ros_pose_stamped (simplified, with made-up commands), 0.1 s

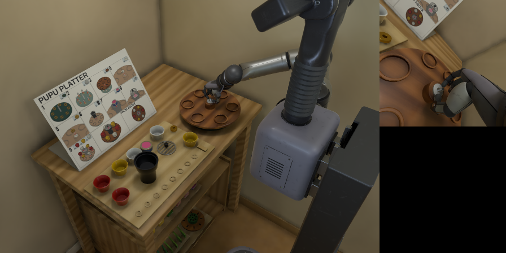R 491 -329 77, 1 -1 -100, 99 -17 1, 12, tips 15 22 91, 15 55 92, 5 38 54, -9 36 48. Base. Camera -109 624 975, 44 -59 -68, -80 -60 0
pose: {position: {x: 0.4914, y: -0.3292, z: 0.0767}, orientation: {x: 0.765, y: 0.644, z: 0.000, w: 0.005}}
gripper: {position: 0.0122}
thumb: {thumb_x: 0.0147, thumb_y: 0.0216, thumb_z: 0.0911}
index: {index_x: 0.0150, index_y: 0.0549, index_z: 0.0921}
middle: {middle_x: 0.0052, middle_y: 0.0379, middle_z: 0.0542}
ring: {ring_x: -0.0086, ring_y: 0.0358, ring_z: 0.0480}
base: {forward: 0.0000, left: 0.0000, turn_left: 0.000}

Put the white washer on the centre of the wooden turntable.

pose: {position: {x: 0.4914, y: -0.3293, z: 0.0760}, orientation: {x: 0.765, y: 0.644, z: 0.000, w: 0.005}}
gripper: {position: 0.0110}
middle: {middle_x: 0.0052, middle_y: 0.0379, middle_z: 0.0541}
ring: {ring_x: -0.0086, ring_y: 0.0354, ring_z: 0.0484}
base: {forward: 0.0002, left: -0.0002, turn_left: 0.000}
